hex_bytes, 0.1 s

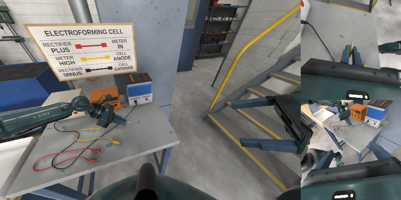R 235 207 166, -78 52 35, 37 -7 93, 110. L -138 416 331, 71 69 11, 18 -2 -98, 10. Base. Camera 488, 0 63 78, 100 0 0

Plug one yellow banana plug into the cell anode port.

8008008008008008000008677C68208B87FF744FFF800800800
